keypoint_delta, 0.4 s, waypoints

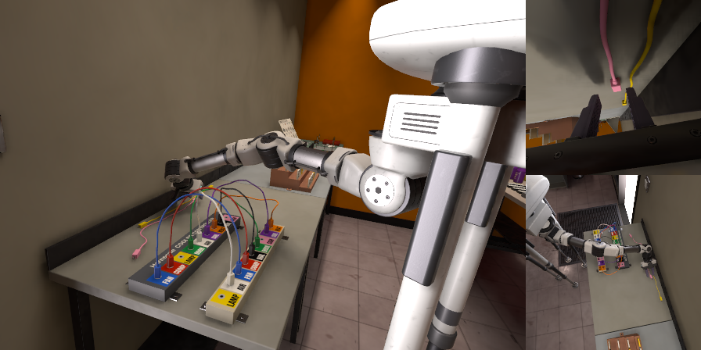R -246 417 1081, 15 66 74, -98 1 19, 37. Base. Camera 449, 2 27 96, 100 -8 0

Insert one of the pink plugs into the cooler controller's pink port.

R501517504502499501503499502 B500500500
